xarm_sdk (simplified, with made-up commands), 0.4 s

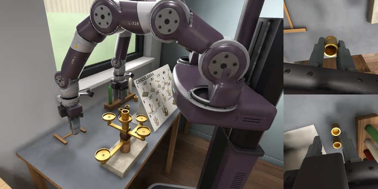R 425 -226 121, -1 1 -100, 85 -52 -1, 44. L 535 96 140, 1 0 -100, -73 68 -1, 28. Base. Camera 216 614 582, 8 -89 -44, -99 -12 5
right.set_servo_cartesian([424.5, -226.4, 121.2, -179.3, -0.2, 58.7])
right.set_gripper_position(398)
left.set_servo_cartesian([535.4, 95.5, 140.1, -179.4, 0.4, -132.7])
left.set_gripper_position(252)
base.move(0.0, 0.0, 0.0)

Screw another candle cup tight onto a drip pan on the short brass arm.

right.set_servo_cartesian([421.7, -252.4, 74.2, -179.8, 0.1, 71.1])
left.set_servo_cartesian([492.0, 81.4, 208.1, -180.0, -0.2, -91.9])
left.set_gripper_position(0)
base.move(0.0, -0.1, 0.0)
